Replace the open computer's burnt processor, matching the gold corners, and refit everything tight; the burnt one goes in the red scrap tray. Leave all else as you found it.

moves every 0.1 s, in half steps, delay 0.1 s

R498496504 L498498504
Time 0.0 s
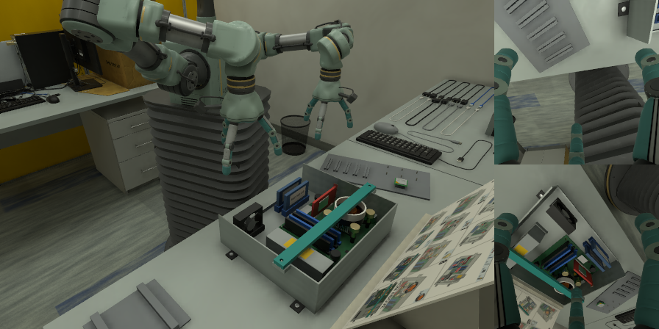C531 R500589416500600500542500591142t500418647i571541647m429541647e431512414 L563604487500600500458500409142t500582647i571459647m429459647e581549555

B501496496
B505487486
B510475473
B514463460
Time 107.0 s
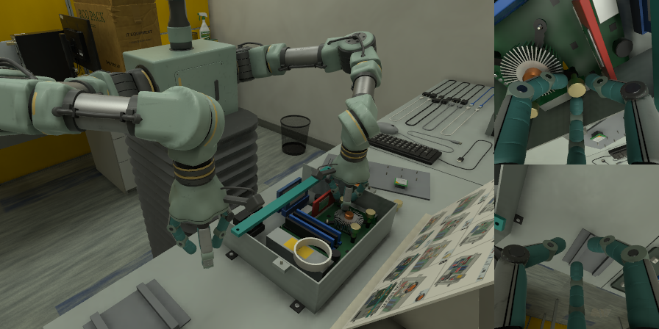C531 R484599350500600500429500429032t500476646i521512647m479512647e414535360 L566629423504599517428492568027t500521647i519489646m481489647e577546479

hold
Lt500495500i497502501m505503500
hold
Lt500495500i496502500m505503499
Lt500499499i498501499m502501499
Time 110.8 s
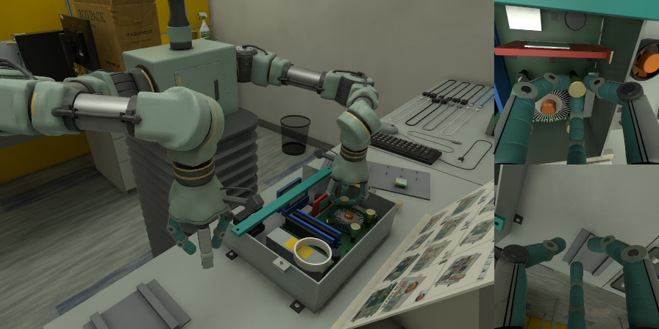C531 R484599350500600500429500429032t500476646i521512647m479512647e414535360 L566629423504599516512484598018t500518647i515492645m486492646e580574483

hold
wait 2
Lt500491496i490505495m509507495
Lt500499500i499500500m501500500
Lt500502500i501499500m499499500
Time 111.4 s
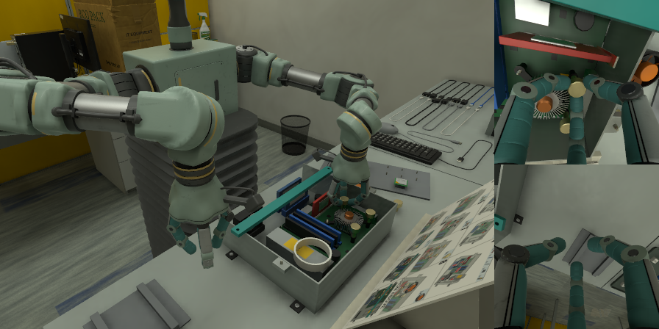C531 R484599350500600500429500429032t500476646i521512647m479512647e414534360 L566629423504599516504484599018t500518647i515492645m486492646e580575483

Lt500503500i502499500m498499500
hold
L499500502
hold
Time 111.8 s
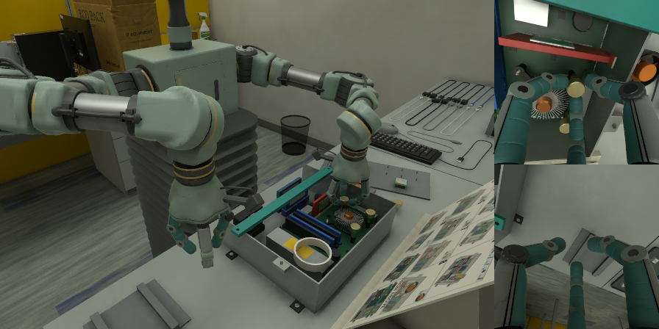C531 R484599350500600500429500429032t500476646i521512647m479512647e414535360 L566629424504599516505484599024t500521647i517490646m484490646e580575483

L499498502500500500500
L498496504500524504500
L500490504503570512500
L500486504505612518500
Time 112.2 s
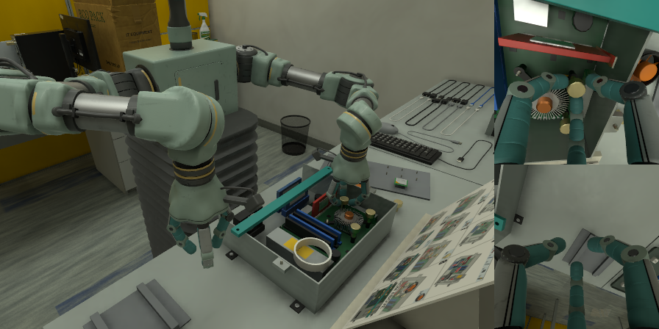C531 R484599350500600500429500429032t500476646i521512647m479512647e414535360 L566629423504599516508483598025t500521647i518490646m483490646e580575483

L499486502505636522500i499501500
L499488502507642523500
L499492502507644523500
L499494502507644523500
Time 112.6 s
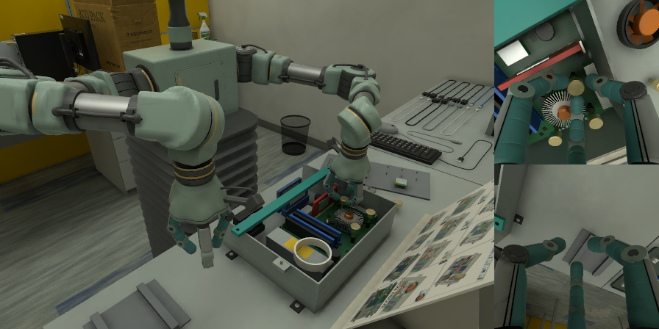C531 R484599350500600500429500429032t500476646i521512647m479512647e414535360 L566627424504599516573486567024t500521647i517490646m483490646e580568483

L498498504506644525500m501500499
L498498504506642525500
L501498503506642525500e497476496
L501498503507642523500
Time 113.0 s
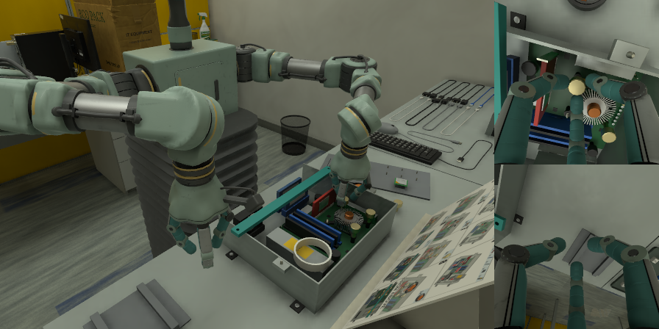C531 R484599350500600500429500429032t500476646i521512647m479512647e414535360 L566627423504599517599498488024t500521647i517491646m483491646e580562482

L501498503507644523500
L501496503504644524500
L499496502506644525500
L498498504506644525500
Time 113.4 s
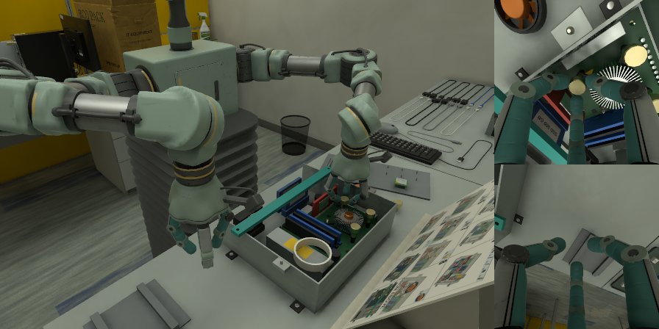C531 R484599350500600500429500429032t500476646i521512647m479512647e414535360 L566627423504598517556511418024t500521647i517491646m483491646e580557481

L498498504507644523500i501499501m499499501
L500498504500636522500
L500496504493620519500i501499501m498499501
L502498505485604517500t500500499i501499500
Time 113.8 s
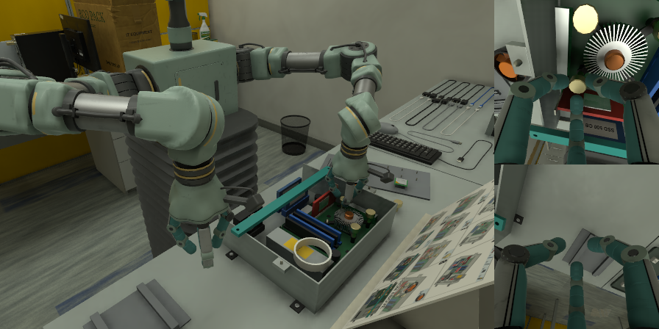C531 R484599350500600500429500429032t500476646i521512647m479512647e414535360 L566627424504599516473517405025t500521647i517490646m483490646e579552481

L501500507480594515500
L501504507481596513500
L499508506485606508500
L498508504490594506500
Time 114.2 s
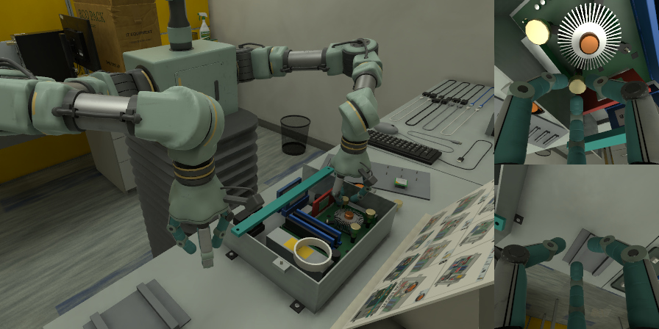C531 R484599350500600500429500429032t500476646i521512647m479512647e414535360 L566627424502600505423504437026t500521646i518490646m482489647e582552488

L499506502495560502500
hold
hold
Lm500498500
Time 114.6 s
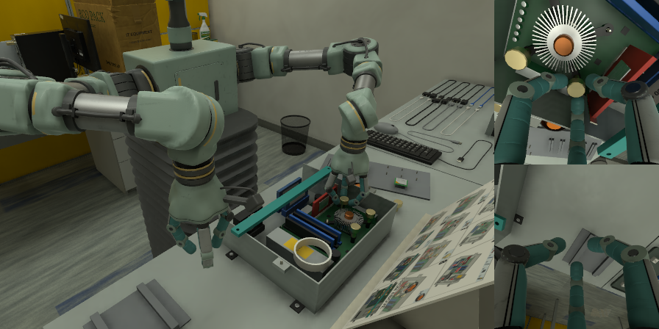C531 R484599350500600500429500429032t500476646i521512647m479512647e414535360 L566629424500600500403500474026t500521646i518489646m481491646e583552490

Lm500497500
Lt500496500i496502500m505501500
hold
Lt500496500
Lt500499500i499500500m502500500
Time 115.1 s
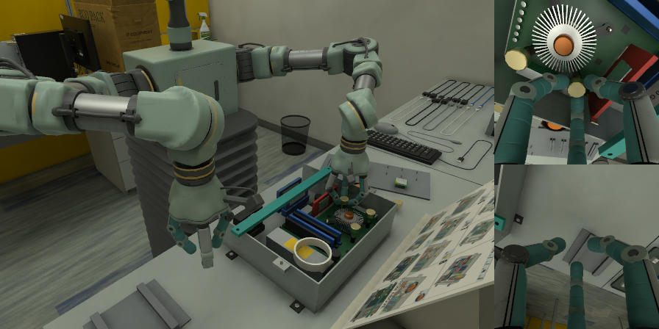C531 R484599350500600500429500429032t500476646i521512647m479512647e414535360 L566629424500600500403500474021t500519647i516491647m484492647e583552490

Lt500494497i492505496m509504496
Lt500488494i484509491m516508491
Lt500484492i480511488m520511487
hold
L499496502502478501500
L499496502505438498500m519510489e497512488
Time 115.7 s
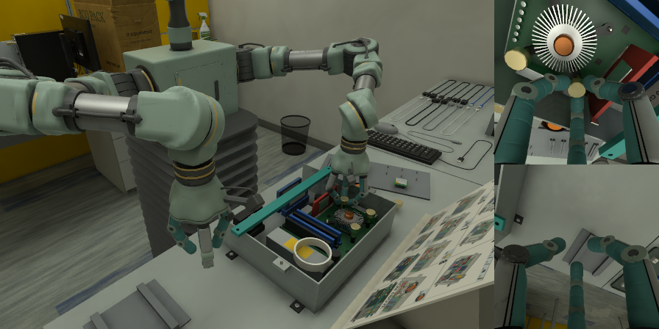C531 R484599350500600500429500429032t500476646i521512647m479512647e414535360 L566629424500600500403500474018t500517646i515491646m485492646e583552490

L499496502509408495500
L500496500516400490500
L498498499519404487500
L498498499518404484500
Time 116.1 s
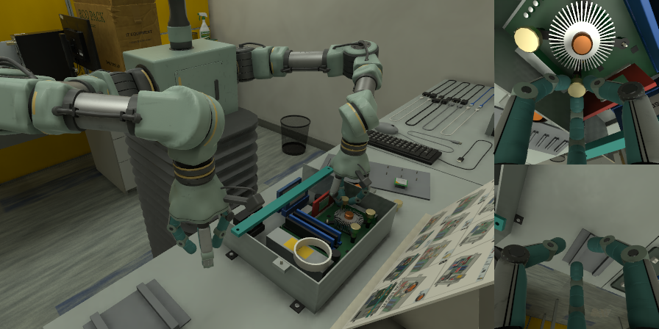C531 R484599350500600500429500429032t500476646i521512647m479512647e414534360 L566629424501600505423504436018t500517646i515492646m485492646e582553487

L500498500513394482500t500486493m519512488
L499498502505378480500
L501498503500364478500
L500496504496356476500
